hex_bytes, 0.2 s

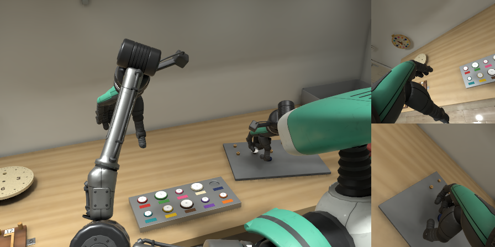R 223 689 1149, -1 100 0, -43 0 90, 22, tips 17 21 106, 17 73 107, 6 43 74, -10 41 66, -22 39 60. L -135 393 770, 0 100 0, 57 0 -82, 96, tips 15 12 123, 21 -106 124, 4 -106 125, -13 -107 122, -28 -104 102. Base. Camera 1578, -1 44 90, 100 3 0

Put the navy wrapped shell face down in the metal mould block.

6738768658008038E5C46800800800800800800800800800800800800800800800800800800800800800000800800800800800800800800800800800800800800800800800800
